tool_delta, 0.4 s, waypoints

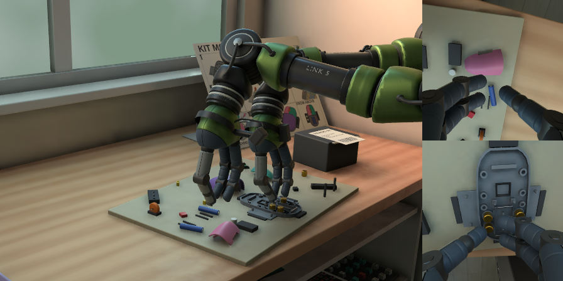R 135 404 1031, 20 98 -3, 56 -9 83, 12, tips 0 -15 145, 12 14 147, -12 14 146. L 20 366 915, 0 100 0, -58 0 -81, 14, tips 0 16 146, 12 -15 147, -12 -15 147. Base. Camera 457, 1 29 96, 100 -3 0

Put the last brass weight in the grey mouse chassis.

R523659486509516515502t500499501i500500500m500501500 L500500500500500500499t500500500i500500500m500500500 B500500500
